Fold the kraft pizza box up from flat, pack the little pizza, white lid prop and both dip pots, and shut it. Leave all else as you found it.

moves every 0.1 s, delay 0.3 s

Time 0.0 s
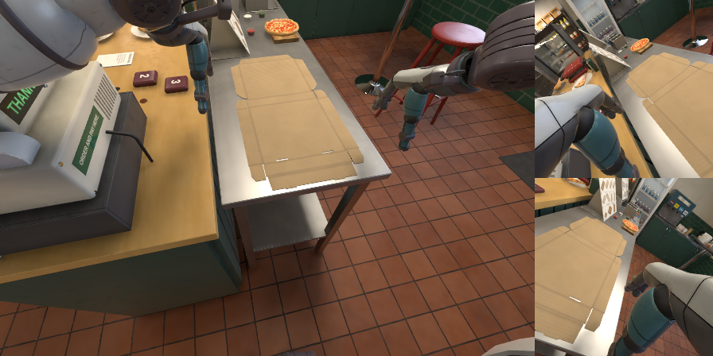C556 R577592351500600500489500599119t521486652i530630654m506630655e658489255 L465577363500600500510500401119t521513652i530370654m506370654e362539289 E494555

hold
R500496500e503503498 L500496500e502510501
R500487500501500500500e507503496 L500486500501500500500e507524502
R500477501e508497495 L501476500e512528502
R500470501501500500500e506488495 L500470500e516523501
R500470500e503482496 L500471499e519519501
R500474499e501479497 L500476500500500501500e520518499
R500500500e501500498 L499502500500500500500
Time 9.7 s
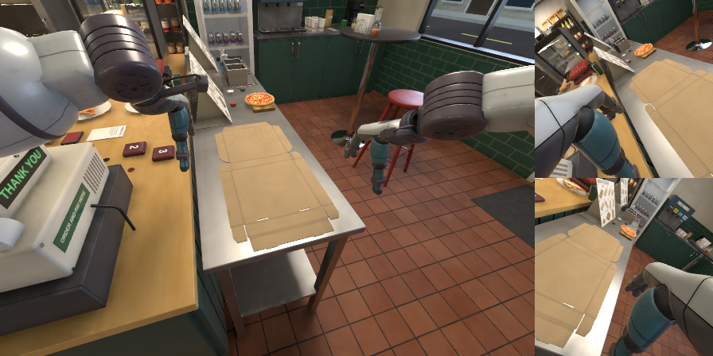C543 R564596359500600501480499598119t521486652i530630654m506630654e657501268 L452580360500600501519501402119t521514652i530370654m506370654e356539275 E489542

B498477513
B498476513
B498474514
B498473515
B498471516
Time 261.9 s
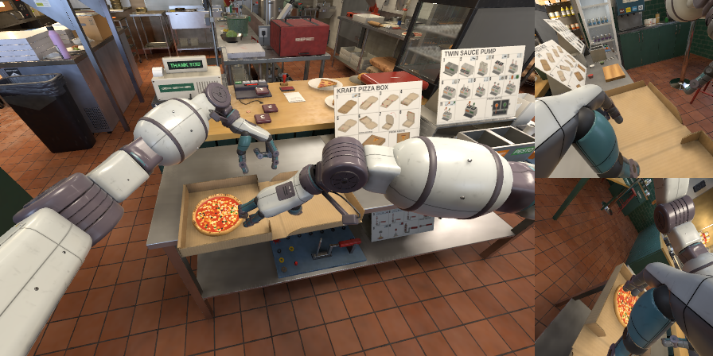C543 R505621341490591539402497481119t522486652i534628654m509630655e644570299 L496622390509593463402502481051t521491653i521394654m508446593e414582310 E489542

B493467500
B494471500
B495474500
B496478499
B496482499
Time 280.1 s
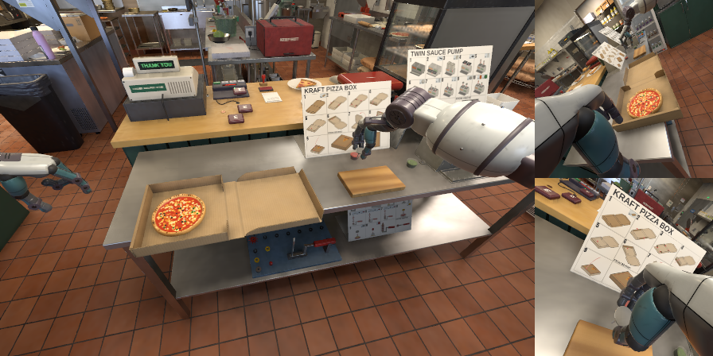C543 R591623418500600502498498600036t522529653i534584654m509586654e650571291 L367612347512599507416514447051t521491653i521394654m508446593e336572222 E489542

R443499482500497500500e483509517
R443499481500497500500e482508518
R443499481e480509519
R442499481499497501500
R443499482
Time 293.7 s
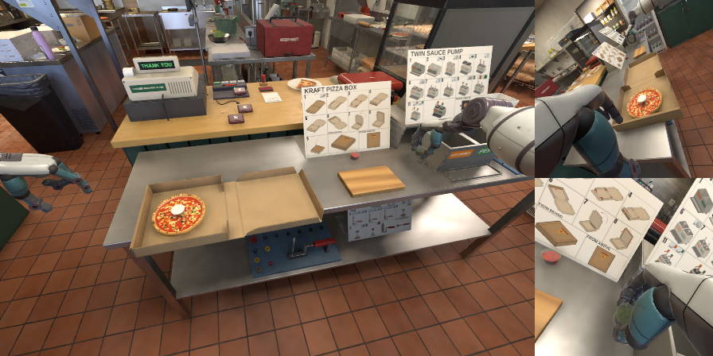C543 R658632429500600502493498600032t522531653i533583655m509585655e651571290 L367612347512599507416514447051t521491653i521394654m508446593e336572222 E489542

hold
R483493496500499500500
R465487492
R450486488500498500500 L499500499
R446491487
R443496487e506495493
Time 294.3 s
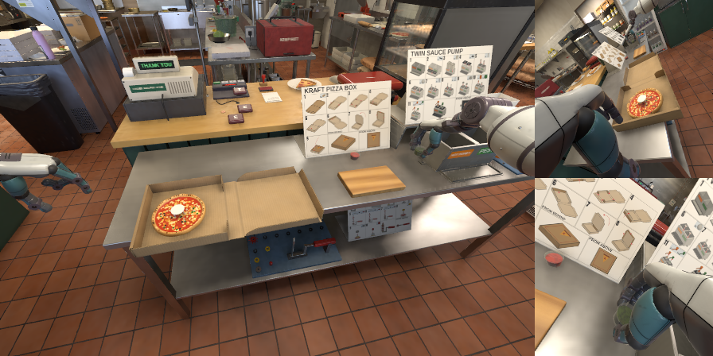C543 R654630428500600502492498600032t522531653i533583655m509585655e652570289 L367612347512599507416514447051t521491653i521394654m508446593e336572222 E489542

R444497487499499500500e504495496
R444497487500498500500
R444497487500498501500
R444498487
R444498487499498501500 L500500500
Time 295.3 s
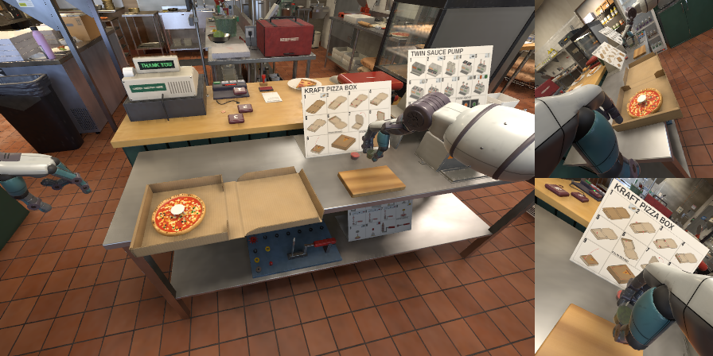C543 R599625416500600502488498599032t522531653i533583655m509585655e654569286 L367612347512599507416514447051t521491653i521394654m508446593e336572222 E489542

R444500487
R443499487500498501500
R444499487e482511518
R444499487500498500500e480510520
R444500487e476511522
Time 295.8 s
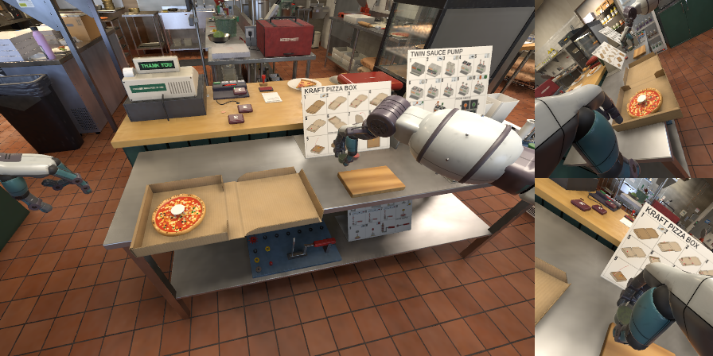C543 R570626410500600502486498599032t521531653i533583655m509585655e648574293 L367612347512599507416514447051t521491653i521394654m508446593e336572222 E489542

R443500488500498500500e474513522
R443501488e472514522
R443501487500498500500e470514523
R444501487e468513522
R444501487e466513522
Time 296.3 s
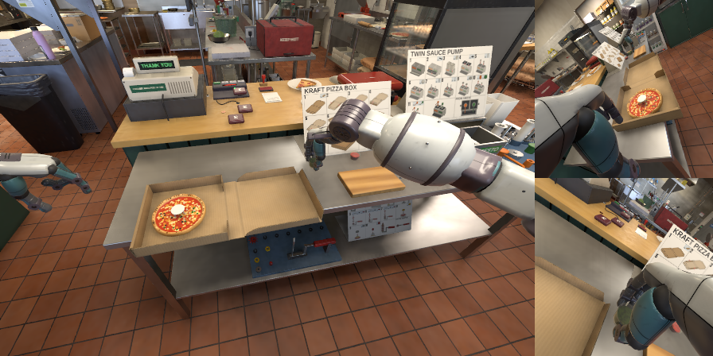C543 R542626404500600502482498598032t521531653i533583655m509585655e637580303 L367612347512599507416514447051t521491653i521394654m508446593e336572222 E489542

R444501488500499500500e464513521
R443503487500498500500e462513521
R444503488e461512520
R444504487500499500500e459511519
R444505487500499500500e457511518
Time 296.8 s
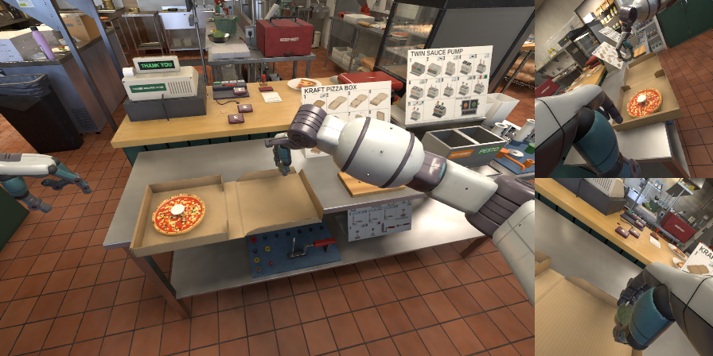C543 R513627397500600502480498598032t521531653i533583655m509585655e621587314 L367612347512599507416514447051t521491653i521394654m508446593e336572222 E489542

R443505487e455511516
R444507487e454511514
R445508488e454510513
R445512487e454511510
R448516488e455512507
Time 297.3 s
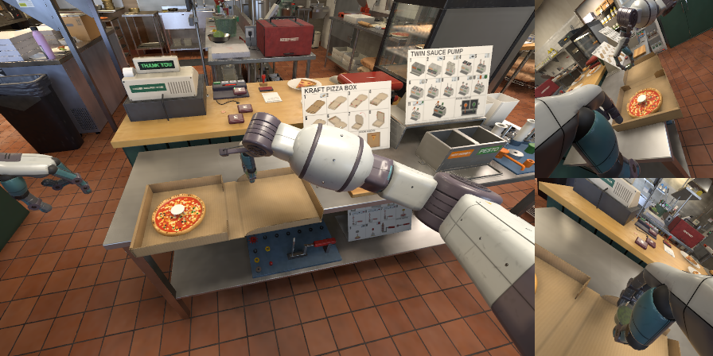C543 R485629391500600501479499598032t521531653i533583655m509585655e600593323 L367612347512599507416514447051t521491653i521394654m508446593e336572222 E489542

R451519489e458512504
R462524491e467513500
R473525493e477513498
R485522497e487511496
R492521498e494510496
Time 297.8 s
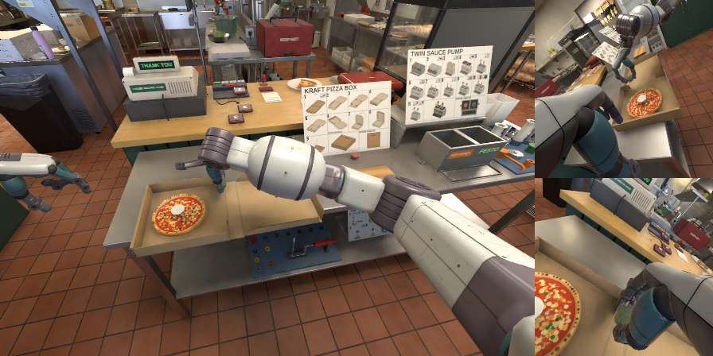C543 R459637385500600501479499598032t521531653i533583655m509585655e577598328 L367612347512599507416514447051t521491653i521394654m508446593e336572222 E489542

R496517499e498507496
R499514500t500509498i500495498m499494498
R500507500t500503499i500498499m500498499
Rt500499500i500501500m500501500
hold
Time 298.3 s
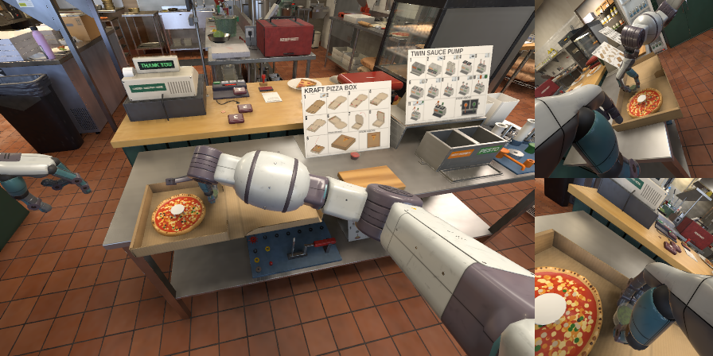C543 R453647384500600501479499598032t521531653i533582655m509585655e570603327 L367612347512599507416514447051t521491653i521394654m508446593e336572222 E489542

Ri500502500m500501500
Rt500499500m500501500
Rt500497500i500503500m500503500
Rt500493500i500508500m500507500
Rt500491500i500511500m500509499
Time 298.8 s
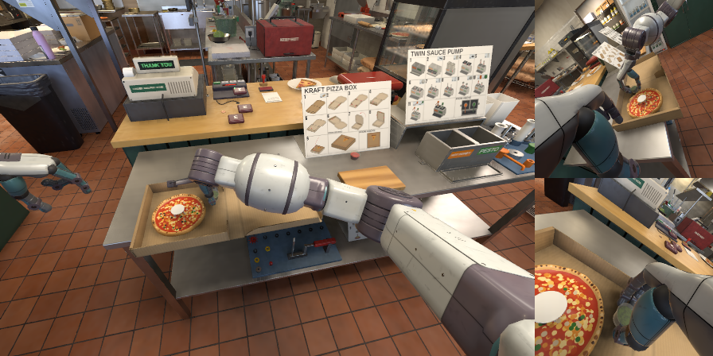C543 R453648384500600502479498598036t521529653i534584654m509587655e570604326 L367612347512599507416514447051t521491653i521394654m508446593e336572222 E489542

Ri500509500
hold
Rm500501500
hold
hold
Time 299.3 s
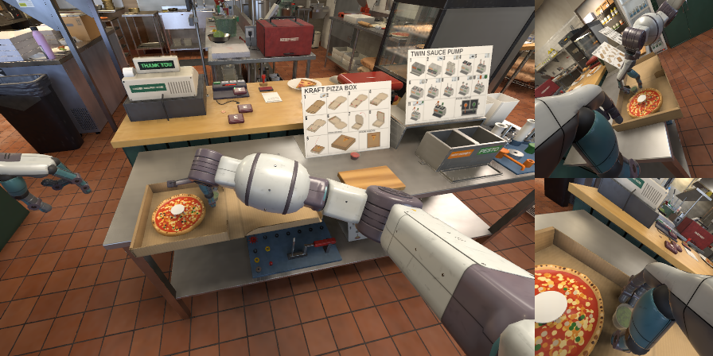C543 R453648384500600502479498598055t521520653i534595654m509596654e570604326 L367612347512599507416514447051t521491653i521394654m508446593e336572222 E489542

hold
R500490500
R501477501t500498500i500502500m500501500
R505461503t500497500i500503500m500502500
R512454505500501500500e508479510
R528454511500507500500e516478509
R543461517500514500500e522481505
R556474522499520500500e527488500
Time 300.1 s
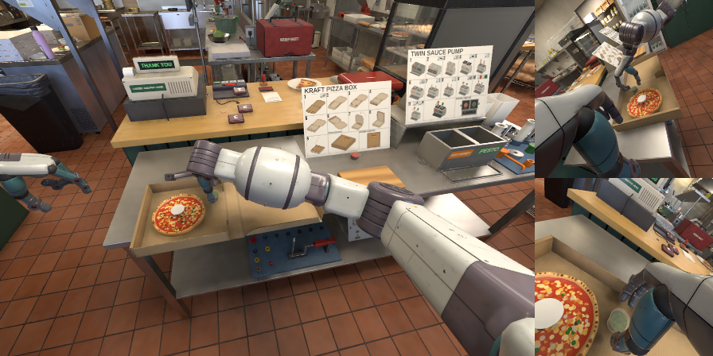C543 R453640384500600502479498598059t521518653i534598654m509598654e570601327 L367612347512599507416514447051t521491653i521394654m508446593e336572222 E489542

R560482525500522500500e528491498
R562491526500522499500e528494496
R562494526500522499500e527495495
R563497526500523499500e525496494
R564499526500523500500e524497494
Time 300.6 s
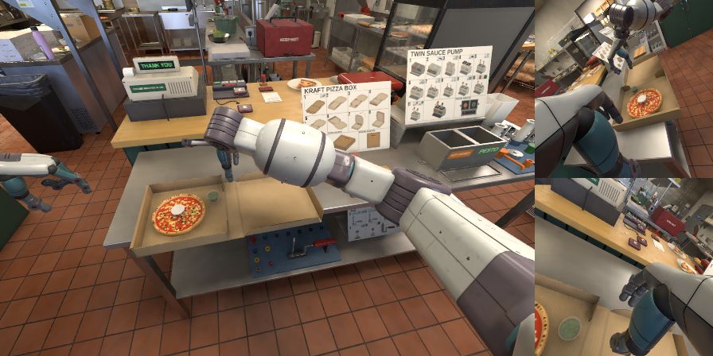C543 R472624392499600502499498600062t521517653i534599654m509599654e582594329 L367612347512599507416514447051t521491653i521394654m508446593e336572222 E489542

R564501526500523499500e522497494
R564502527500522499500e520496494
R563502526500522499500e518496494
R563503526500522499500e516496495
R563504525500523499500e514496496
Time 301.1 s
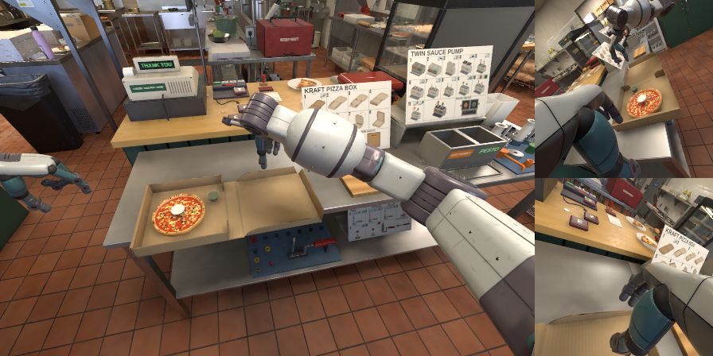C543 R506621405500600502540498591062t521517653i534599654m509599654e595591326 L367612347512599507416514447051t521491653i521394654m508446593e336572222 E489542

R562504526500523499500e512495497
R563504526500522500500e510494498
R563505526500522499500e507495498
R563506526501522499500e504495500
R562506526501522499500e501494502
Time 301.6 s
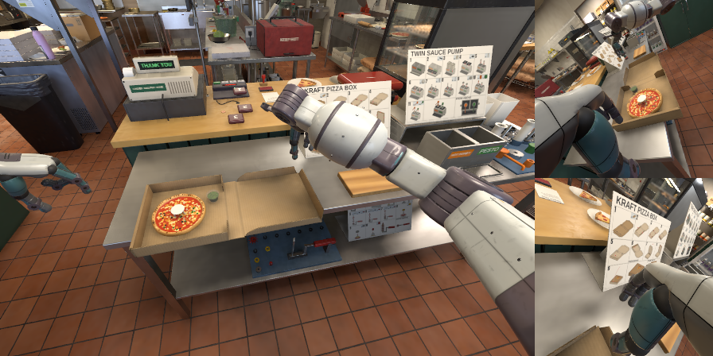C543 R535622416501600501569499572062t521517653i534599654m509599654e603589323 L367612347512599507416514447051t521491653i521394654m508446593e336572222 E489542

R562506526501522499500e499492504
R562506526500521499500e496491506
R562508526501516499500e498491505
R561510525501510499500e500492504
R555514523501505499500e502493501
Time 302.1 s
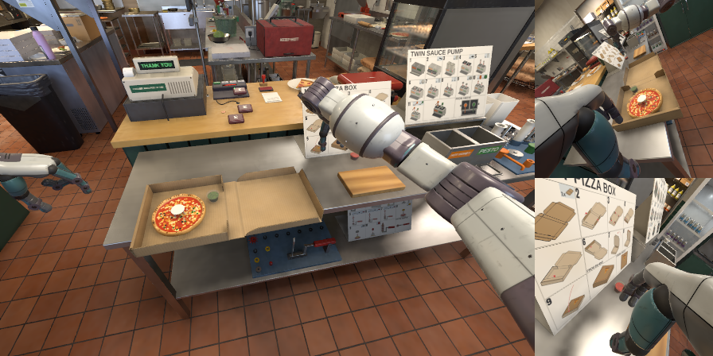C543 R570625430501600500593499537062t521517653i534599654m509599654e605587324 L367612347512599507416514447051t521491653i521394654m508446593e336572222 E489542

R546518519
R527514511
R510506504
hold
hold
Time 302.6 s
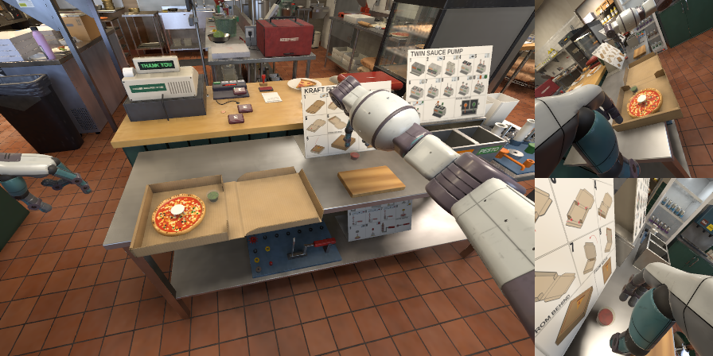C543 R598631441501600499598499521062t521517653i534599654m509599654e604582326 L367612347512599507416514447051t521491653i521394654m508446593e336572222 E489542

hold
R500501501
hold
L501500501
hold
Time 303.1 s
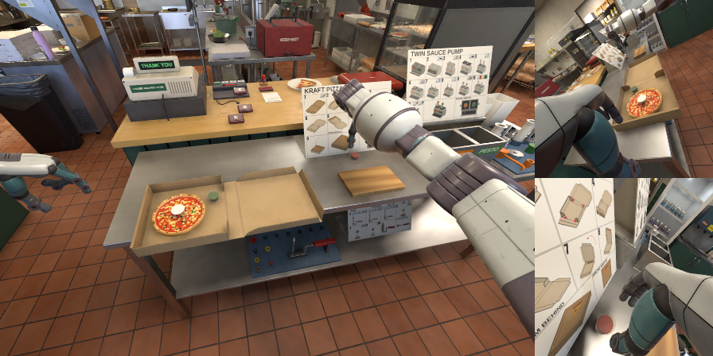C543 R601633442502600500598498521062t521517653i534599654m509599654e605583325 L367612347512599507416514447051t521491653i521394654m508446593e336572222 E489542

hold
hold
R498514505
R497528509
R496535509
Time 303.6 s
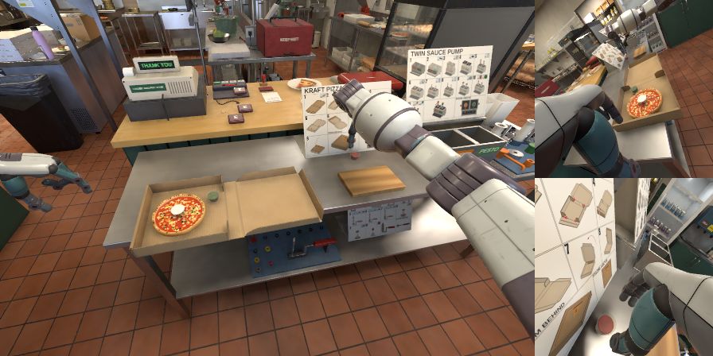C543 R601633443502600500598498521062t521517653i534599654m509599654e605583325 L367612347512599507416514447051t521491653i521394654m508446593e336572222 E489542

R498529507 L499501501
R499522503
R500517500
R500510500
hold
